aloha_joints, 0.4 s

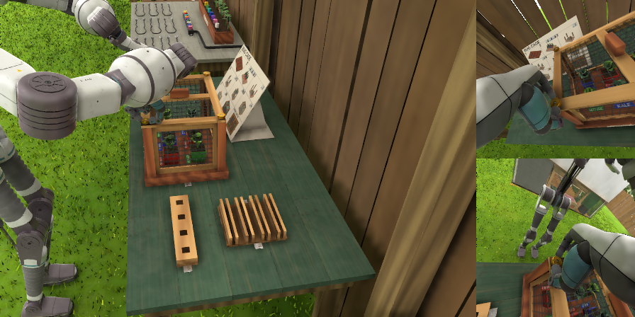R joints 80 46 -83 97 114 -93 -102, 539 -175 249, -1 1 -100, -89 46 2, 10, tips 24 36 132, 26 79 135, 9 54 90. L joints 62 54 -71 132 30 -95 89, 537 176 250, 1 -1 -100, -95 -31 0, 10, tips 24 -35 133, 26 -78 135, 9 -54 90. Torso joints 565. Base. Camera 576 -1374 939, 18 80 -58, 98 -20 3
[1.077, 0.935, -1.241, 2.308, 0.523, -1.664, 1.546, 0.09, 0.024, -0.035, 0.133, 0.026, -0.078, 0.135, 0.009, -0.054, 0.090, 1.396, 0.802, -1.452, 1.694, 1.993, -1.630, -1.781, 0.09, 0.024, 0.036, 0.132, 0.026, 0.079, 0.135, 0.009, 0.054, 0.090, 0.565, 0.000, 0.000, 0.000]

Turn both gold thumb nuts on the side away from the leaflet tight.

[1.091, 0.984, -1.253, 2.315, 0.548, -1.523, 1.407, 0.00, 0.024, -0.042, 0.131, 0.027, -0.071, 0.133, 0.009, -0.054, 0.084, 1.381, 0.843, -1.430, 1.717, 2.001, -1.541, -1.656, 0.00, 0.025, 0.040, 0.131, 0.027, 0.074, 0.133, 0.009, 0.054, 0.084, 0.564, 0.000, 0.000, 0.000]
